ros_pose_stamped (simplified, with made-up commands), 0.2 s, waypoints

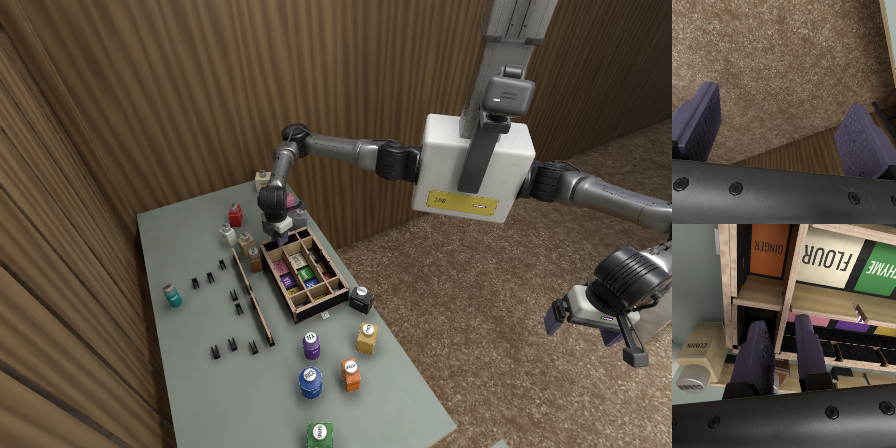R 261 -562 108, 0 0 -100, 47 88 0, 20. L 552 191 334, 0 0 -100, 0 -100 0, 94. Camera 1001 -194 961, -70 -16 -70, -23 97 0
right_pose: {position: {x: 0.2611, y: -0.5623, z: 0.1083}, orientation: {x: 0.242, y: 0.970, z: 0.001, w: 0.000}}
right_gripper: {position: 0.0204}
left_pose: {position: {x: 0.5522, y: 0.1915, z: 0.3338}, orientation: {x: 1.000, y: 0.000, z: 0.000, w: 0.000}}
left_gripper: {position: 0.0940}

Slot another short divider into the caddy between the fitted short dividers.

right_pose: {position: {x: 0.2769, y: -0.5805, z: 0.1147}, orientation: {x: 0.160, y: 0.987, z: -0.001, w: -0.002}}
right_gripper: {position: 0.0244}
left_pose: {position: {x: 0.5521, y: 0.1915, z: 0.3340}, orientation: {x: 1.000, y: 0.000, z: 0.000, w: 0.000}}
